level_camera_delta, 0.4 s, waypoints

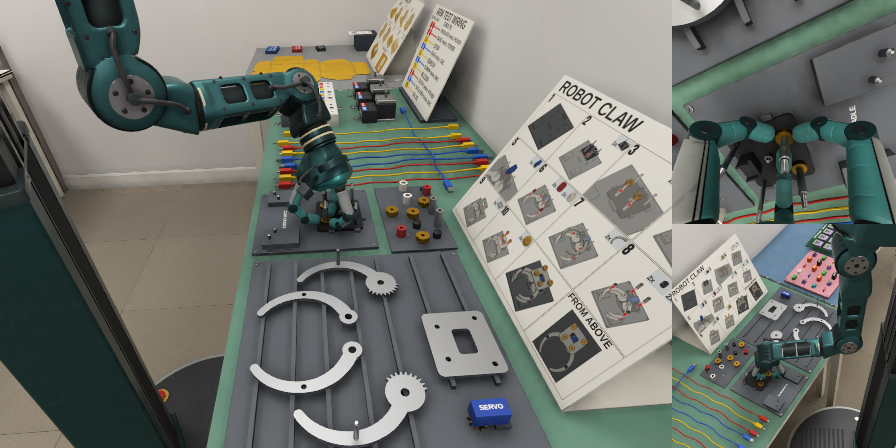R -27 439 616, 0 100 0, -67 0 75, 24, tips 0 -21 136, 17 10 136, -18 10 136. Base. Camera 446, -1 58 81, 100 2 0

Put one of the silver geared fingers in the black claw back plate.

R500419500500500500501t500501500i501500501m500500500 B500500500
